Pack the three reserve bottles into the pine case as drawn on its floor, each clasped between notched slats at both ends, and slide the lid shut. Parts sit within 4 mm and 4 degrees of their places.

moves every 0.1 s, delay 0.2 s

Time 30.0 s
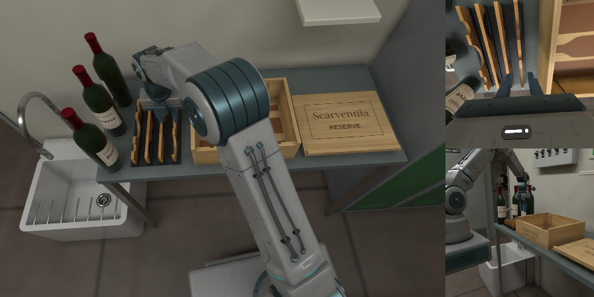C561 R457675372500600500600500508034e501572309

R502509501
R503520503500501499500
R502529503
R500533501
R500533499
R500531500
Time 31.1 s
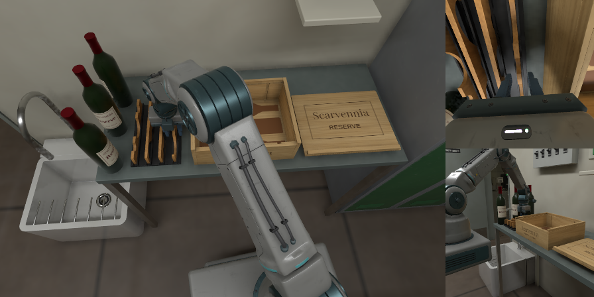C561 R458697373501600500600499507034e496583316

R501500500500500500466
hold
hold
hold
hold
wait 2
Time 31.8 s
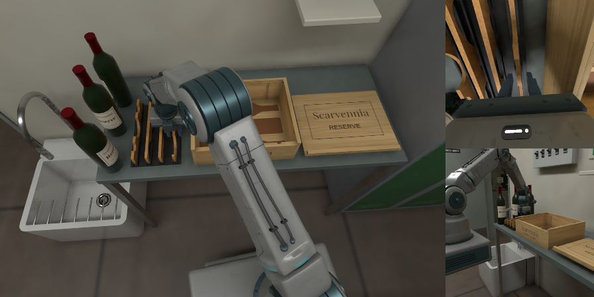C561 R458697373501600501600499507013e496583316

hold
R500486500
R501471500
R504458500
R508453500
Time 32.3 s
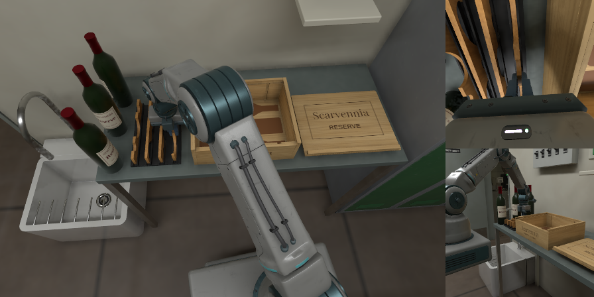C561 R458694373501600501600499507008e497582315

R519454501501500501500
R530460501
R540469501
R543477500499499499500
R544489500
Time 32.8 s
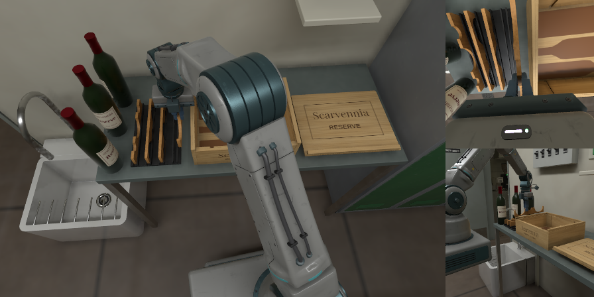C561 R468671373500600502600500507008e505569308

R542500501
R533505502
R522504501
R510502500
R503501500
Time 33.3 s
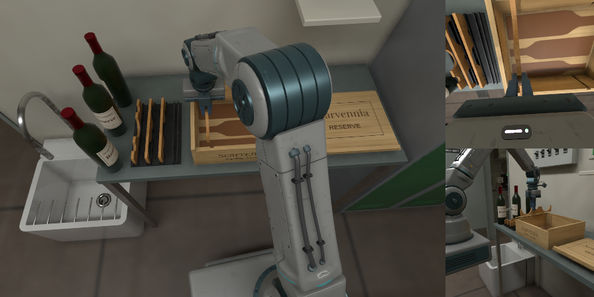C561 R488668374500600501600499508008e517563305

hold
hold
R500505500499501500500
R499511500
R499514500
R500512500
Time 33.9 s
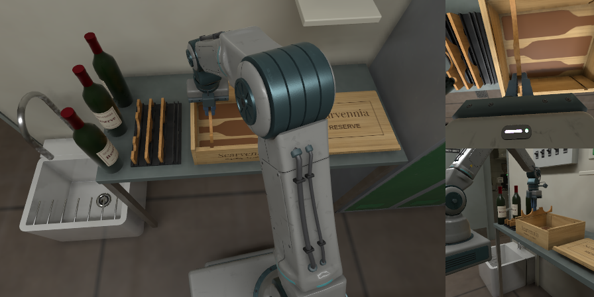C561 R490669374501600500600499507008e517563306

R500510500
R500510501
R500514500
R500519499
R500525500
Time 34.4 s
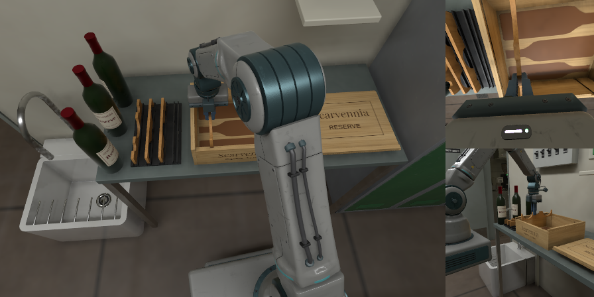C561 R490676375501600500600499507008e516565309

R500530500
R500532500
R500530499
R500523500
R500516500500500500518
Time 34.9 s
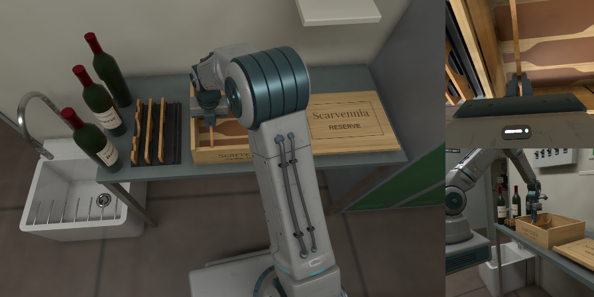C561 R490689375501600500600499507008e514572314

R500508500
hold
hold
hold
hold
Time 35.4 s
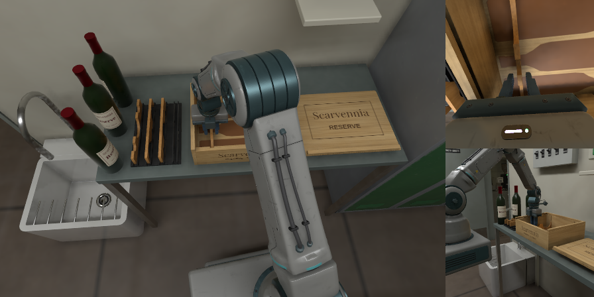C561 R490697374501600500600499507026e513576318

R500487500
R500472500
R500458500
R498452500500500500503
R487453500
R473460500499500501503
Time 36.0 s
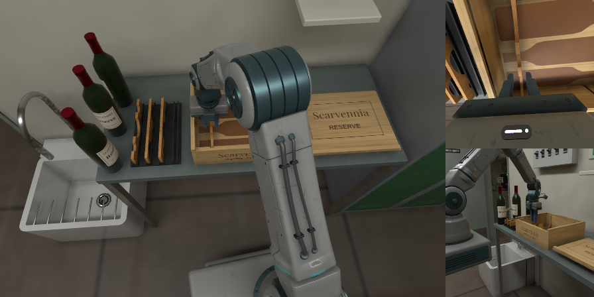C561 R490684375501600500600499507026e514570313

R459476500498500501500
R451491500498500500500
R447504498497499500500
R447510495497499500504
R449514494498500500500
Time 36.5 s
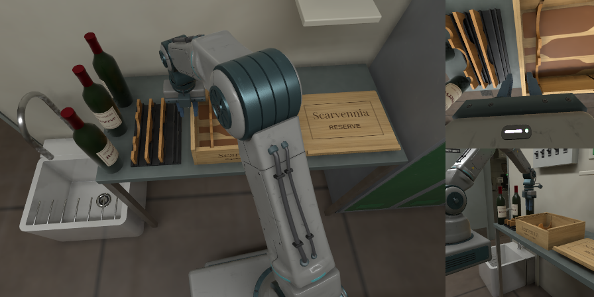C561 R471670374500600498600500507030e510567308

R449515492498500500500
R449514490498500500500
R450513490498500500500
R451513489498500500500
R454515490498500500500
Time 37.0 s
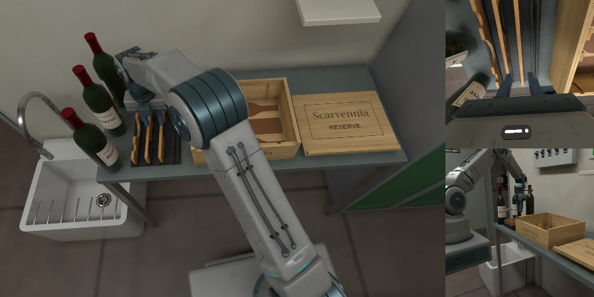C561 R443677369501600493600500508034e494579311

R467517492
R481517495499500500500
R492511499
hold
R500500500
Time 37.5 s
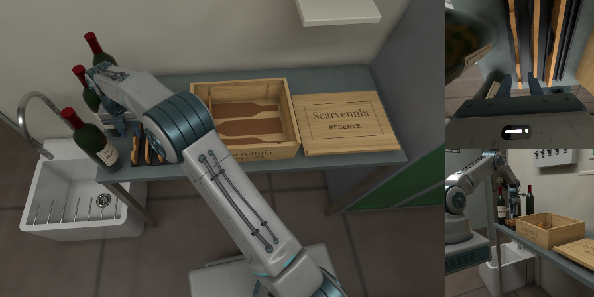C561 R425685365502600490600499508034e482592312

hold
R500502500
R500512500
R500522500
R500527500
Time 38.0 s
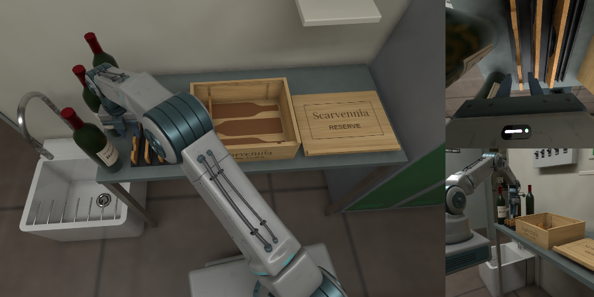C561 R425686365501600490600499508034e481594312

R500524500
R500514500
hold
R500500500
R500500500501500500466
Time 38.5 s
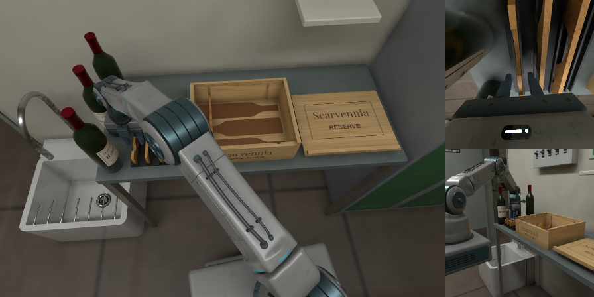C561 R425697365501600490600499508034e479599314

hold
hold
hold
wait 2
R501485500
R503470500
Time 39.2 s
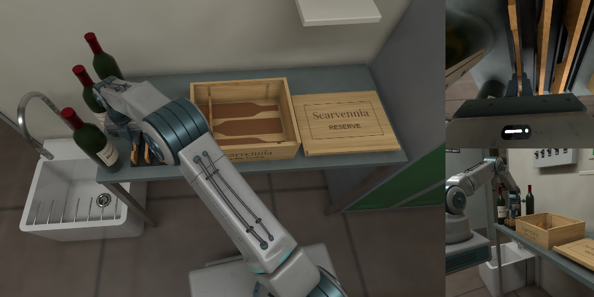C561 R425697365501600491600499508008e479599314

R512459502
R524459504
R537464506e528468498
R546472507
R550479508
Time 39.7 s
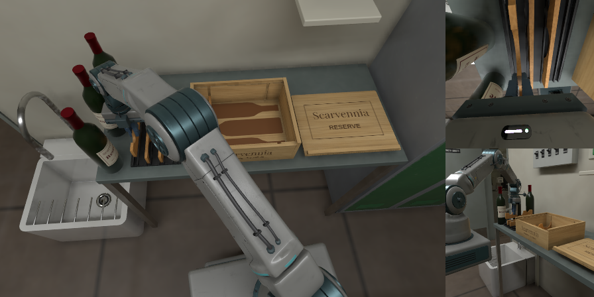C561 R430682366501600492600499508008e484589312

R551483508
R552485507
R553486507
R553487506
R553488505
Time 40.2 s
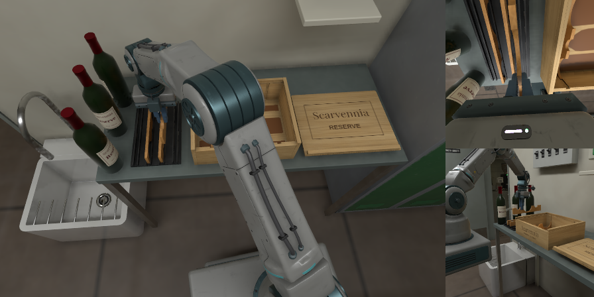C561 R456671370501600491600500508008e501574311

R553490504
R554492503
R554494501
R554496500
R554499499
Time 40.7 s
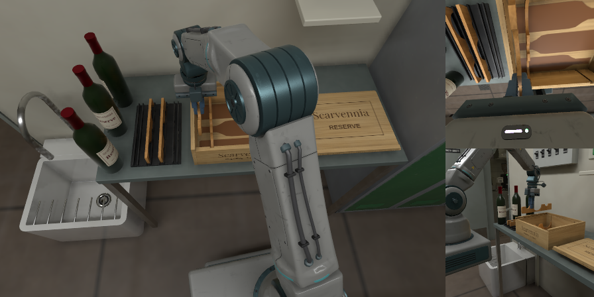C561 R485665373501600491600499508008e516565308

R554502498
R555503497
R554504497
R553505497
R551506496
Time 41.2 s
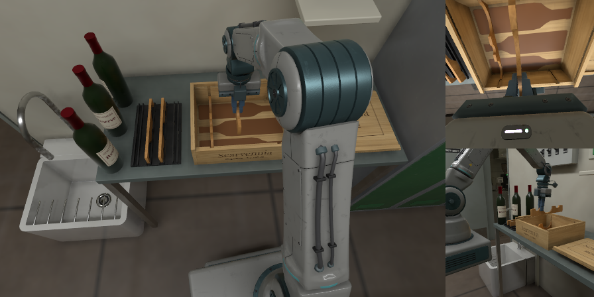C561 R514665373501600491600499508008e528561305

R544506496
R534505497
R523503498
R515502499
R508501499
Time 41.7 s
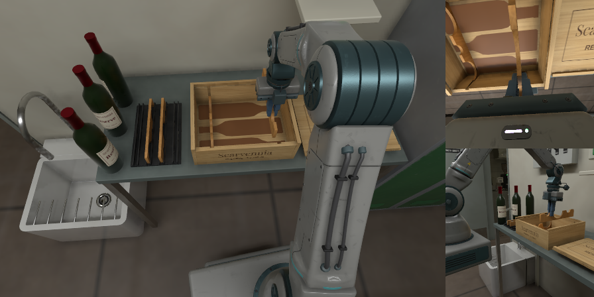C561 R539668372501600490600500508008e538560305

hold
hold
hold
R499505500
R499511500
R499514501
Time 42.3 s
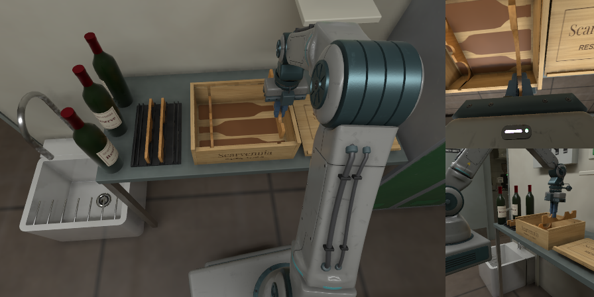C561 R543669372502600490600499508008e540560305

R500512501
R500510500
R500510500
R500514500
R500519500
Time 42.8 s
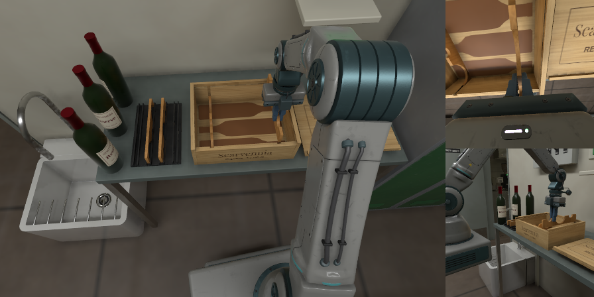C561 R542675372501600490600499508008e540562308

R500525500
R500529500
R500532500
R500530500
R500524500
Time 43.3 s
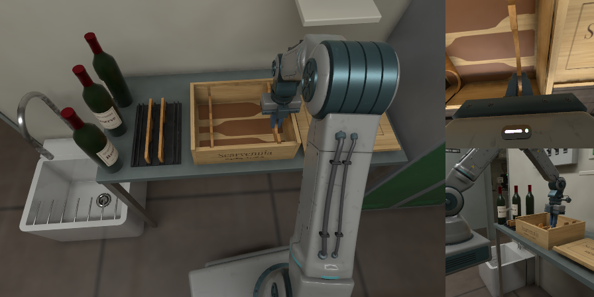C561 R542686372502600490600499508008e540567314

R500516499500500500518
R500508499
R500502500
hold
hold
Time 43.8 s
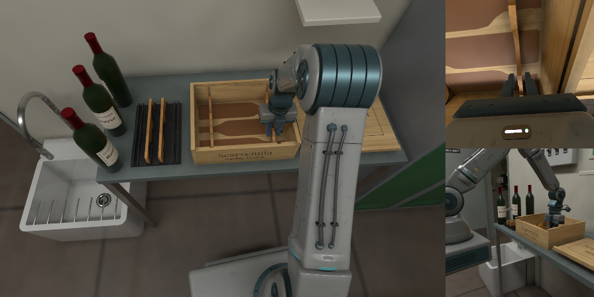C561 R542697372502599490600499508026e540573319

hold
R500486501
R500471503
R498457504500501500500
R493452504499502501504
R477457500497505505500
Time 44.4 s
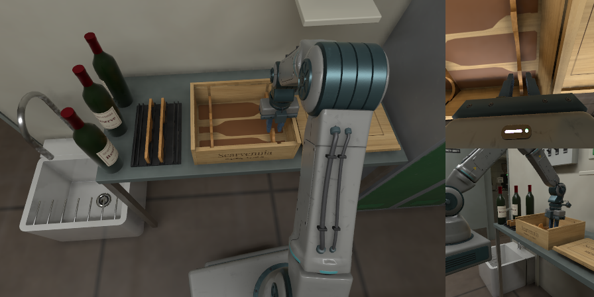C561 R542689373502600490600499508026e540570316

R460467496496509509509
R448478494495511511500
R443485492494512512508
R441489492494513512500
R442491493494514513507
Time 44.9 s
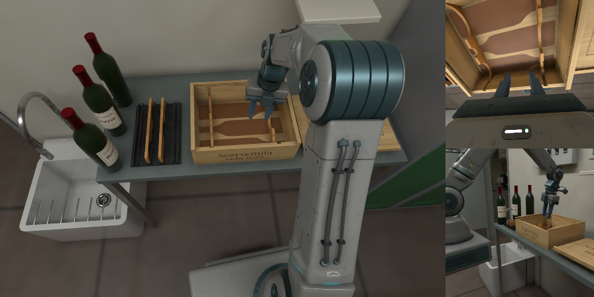C561 R524671371487598485599512493047e537563308

R442493492494514513500
R442495492493513513508
R441496492493512513500
R442497492492512513508
R443498491491512512500
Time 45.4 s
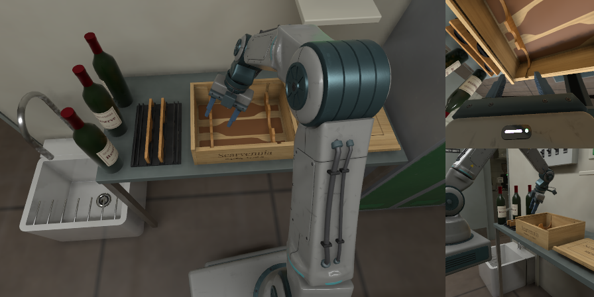C561 R493667366461590480589531467062e533563308

R443500491491512512509
R444501491490511513500e497511513
R446502491489510513509e498515516
R449504491488509512500
R451506490487508512510
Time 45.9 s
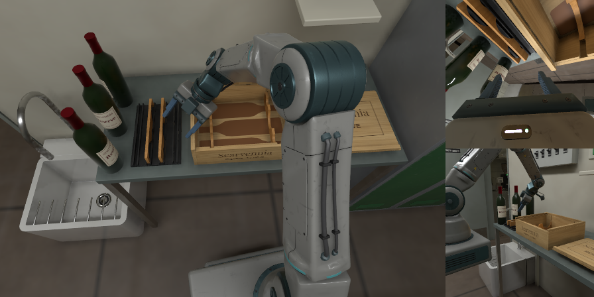C561 R462666360438575475572540443088e530567313

R455507491487508511500
R459506492486508511500
R464504493486508511500
R470504495486509510500
R477502497485509509500
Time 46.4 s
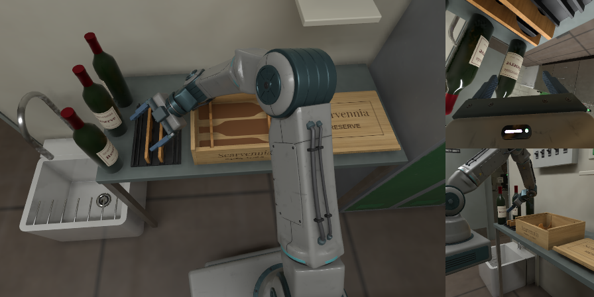C561 R438669355422554470554535424098e526577322

R482501498485508508503
R488500499485508507500
R491499500484509507500
R492500500484509507500
R490502500486508506500
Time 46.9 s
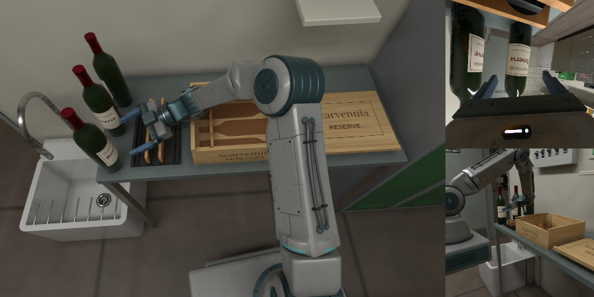C561 R427670353411534471537518409098e527588329

R487506499489506504500
R485508498493504503500
R490506498497502502500
hold
R500499500500500500500
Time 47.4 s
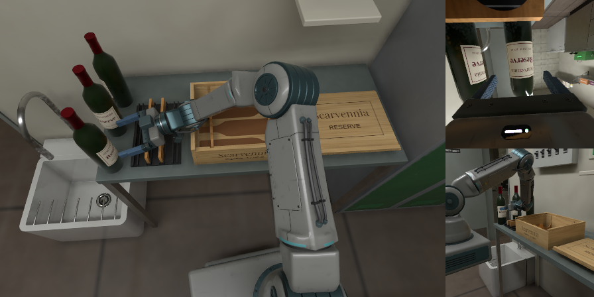C561 R421673352405521476525501403101e528596334

hold
R500500500
R499500499
R490503496
R478506492
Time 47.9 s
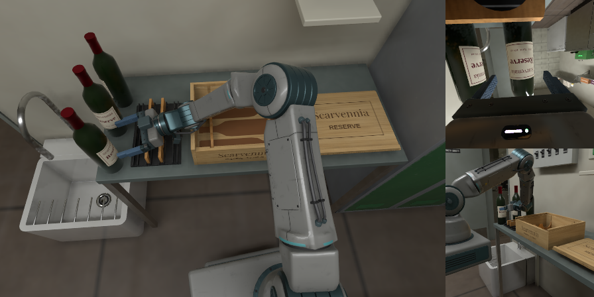C561 R420673352405521476525501403101e527597334

R470508491
R468507492
R471506494
R477505494
R487502497
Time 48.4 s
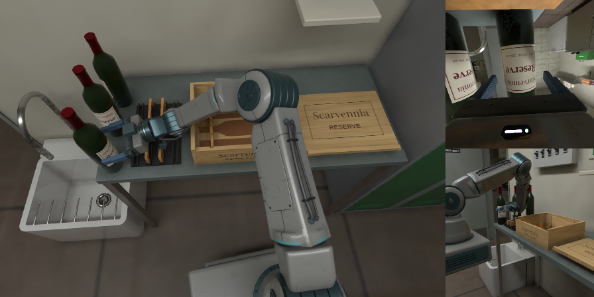C561 R407676348405521475525501403101e520601335

R496501499
R500500500
R500500500500500500460
R500499500500500500460
R501500500500500500460
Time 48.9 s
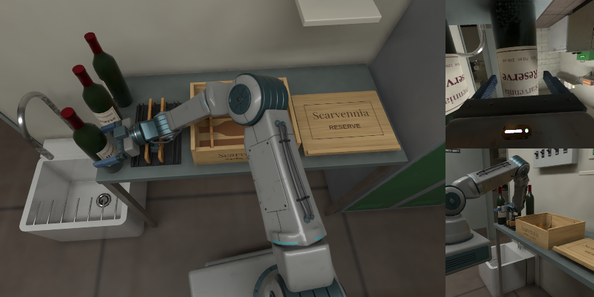C561 R403677347405521476525501403101e516604335

R501500500500500500460
R501500500500500500490
R501500500500500500490
R501500500500500500490
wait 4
R501487499502499501500
R502475499504497501500
R502470497509494504500
R504477495513491506500
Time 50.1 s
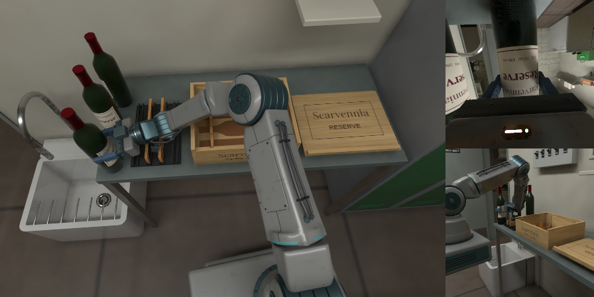C561 R403677347405521475525501403073e516603335

R505489496515490506500
R505493496515490506500
R505496495515490507500
R505498495515490506500
R506500496515490506500
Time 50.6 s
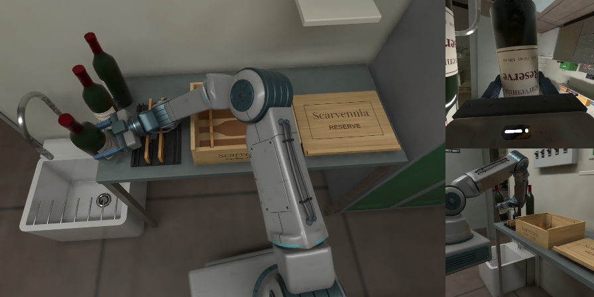C561 R405668345408520466539525411073e517599333

R505500495514490506500
R506500496514491506500
R507500497515491506500
R510500498515490506500
R511500498514489505500
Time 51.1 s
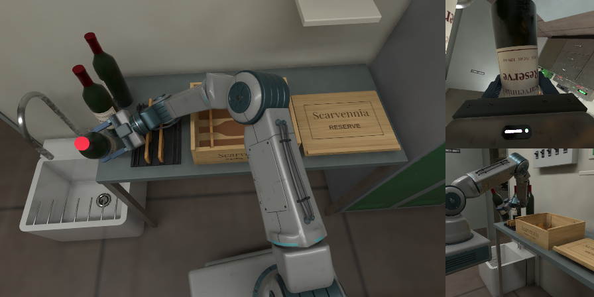C561 R407670343414522454550553431073e516601334

R513499498514489505500
R515498499514490506500
R519497501514490506500
R521497502514489506500
R524496502514488505500
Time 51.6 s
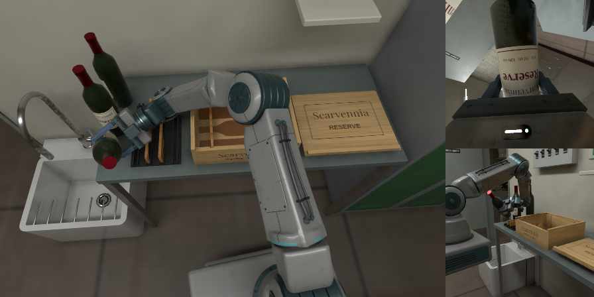C561 R413671342421527444554574459073e516601334

R527495503513488505500
R530493505513488505500
R534492506513488505500
R538491507513488505500
R541490509513487504500
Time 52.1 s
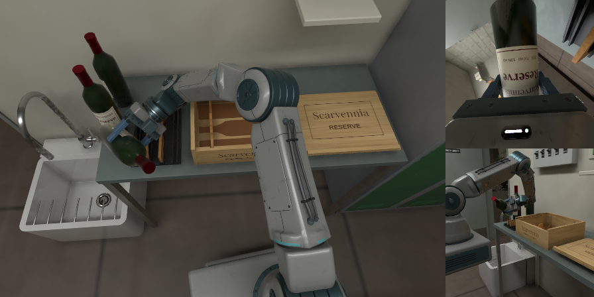C561 R427670344432535436551585492073e521599334

R544489511512486504500
R547488512512486504500
R549489512512487504500
R550489512511487504500
R550490511511486504500
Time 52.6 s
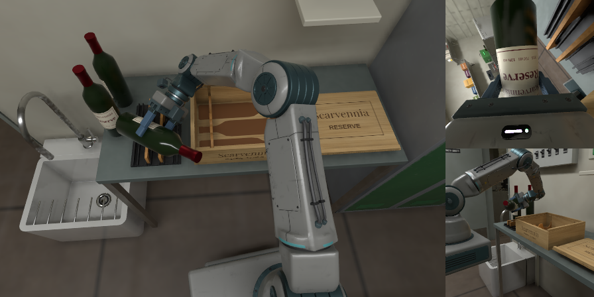C561 R449666350446546429542587524073e528594333

R551492511511485504500
R552493511510485504500
R552495511509485504500
R552497509508484503500
R552500508507483503500
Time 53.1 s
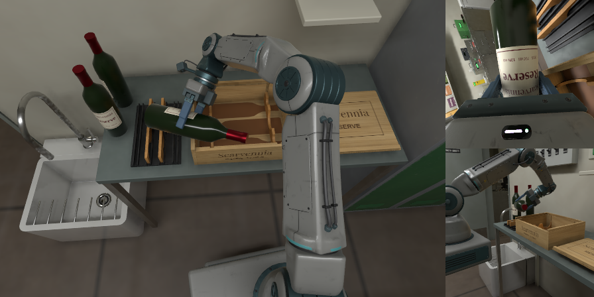C561 R475662357462557427525582552073e537590331

R552504508506483503500
R549508508505484503500
R538511506504488502500
R525513503503493501500
R512508501501497500500
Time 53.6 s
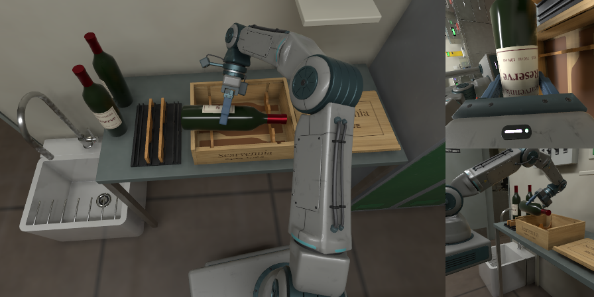C561 R502665362481565426501575566073e545591331

R504501500500499500500
hold
hold
hold
R500497500499500501500
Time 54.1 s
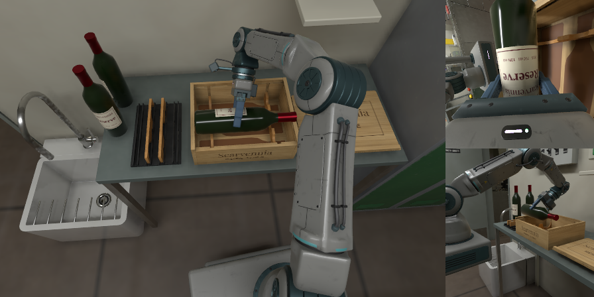C561 R509669363486567427496573568073e547593332

R500503499
R501515499
R501525498
R500530499
R500530499
R500528500
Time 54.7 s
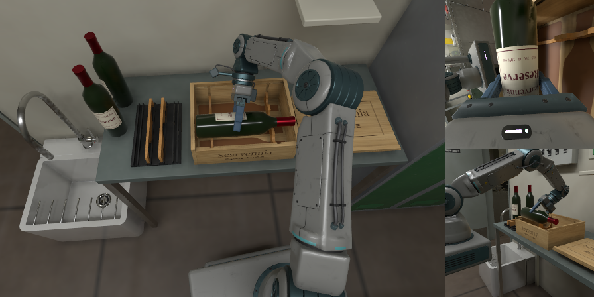C561 R509676363486566426495574567073e547596334

R500523499
R500516498
R500511498
R501510498
R500509498500501500510
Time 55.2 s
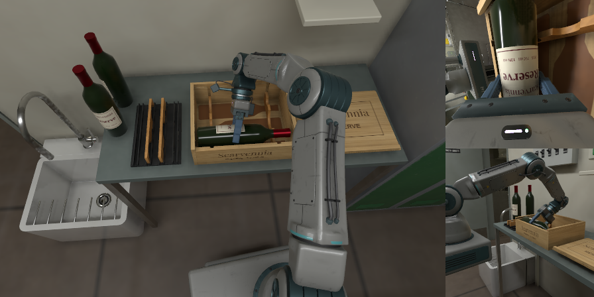C561 R509691362486566426495574567073e546605337

R500504499500500500505
hold
hold
hold
hold
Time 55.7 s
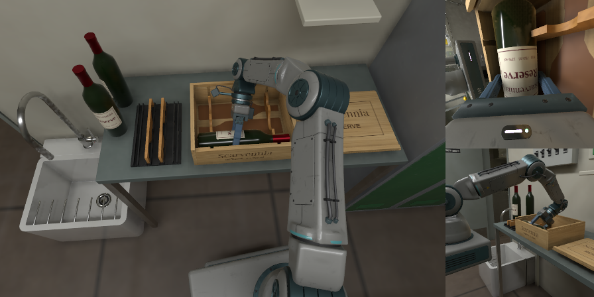C561 R509695361486566426495574567078e546607338

R502491510
R503481520501500500500
R495469521503498498500
R484462517506495496503
R473462512509492494500
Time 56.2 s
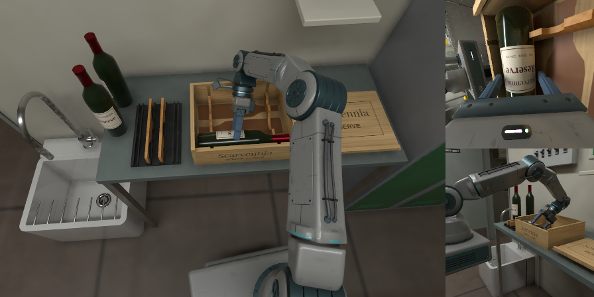C561 R510689367486567427495573568078e545607338

R466467508511490492500
R461473506512490491500
R460476505512489491504
R460478504512489491500
R460480503512489491500
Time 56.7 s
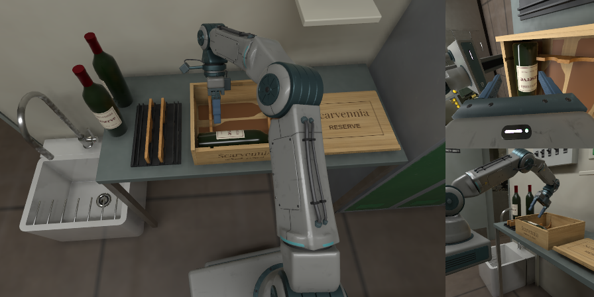C561 R493672372506580440492560580085e530597334

R459482502512489491500
R459484501512489492504
R459487500513489492500
R459489498513488492500
R458493495512488492500
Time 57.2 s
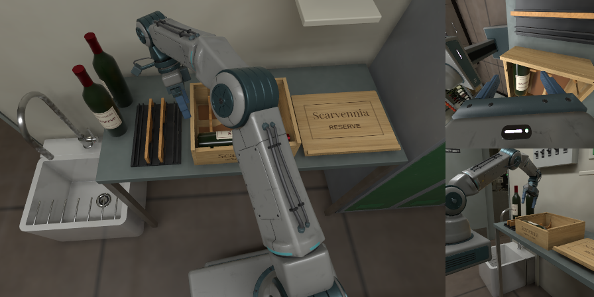C561 R471662373529588464483542589089e509592327

R458497493511488492504
R458501490511487492500
R457506487511487493503
R457512483511487493500
R458517481511486494500
